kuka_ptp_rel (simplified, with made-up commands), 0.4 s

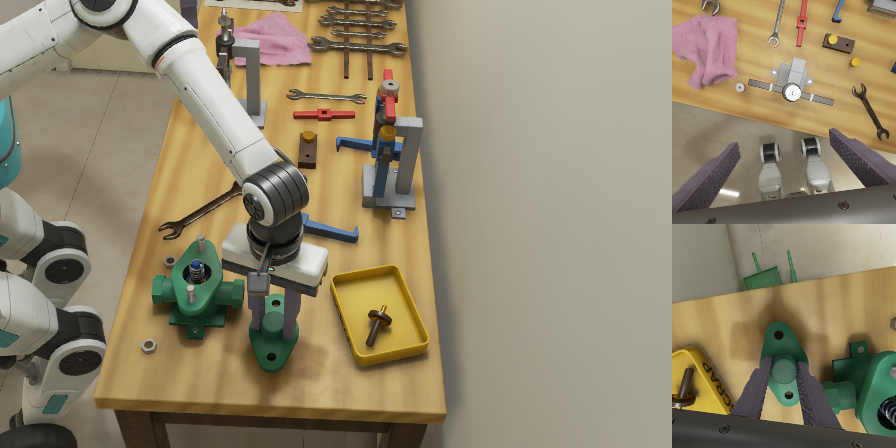R joints 122 6 126 83 48 62 -117, 435 -532 27, 0 0 -100, -77 64 0, 35. L joints 126 7 -97 72 125 -98 66, 441 -4 237, 0 0 -100, 0 -100 0, 128. Torso joints 287. Base. Camera 249 -1085 863, 30 62 -73, 93 -36 7

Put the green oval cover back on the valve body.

R: PTP_REL {A1 1.89, A2 -0.86, A3 -1.38, A4 -0.16, A5 -1.13, A6 2.23, A7 0.58}
R: GRIP(0.3)
L: PTP_REL {A1 0.07, A2 0.22, A3 0.04, A4 0.32, A5 0.02, A6 0.07, A7 0.11}
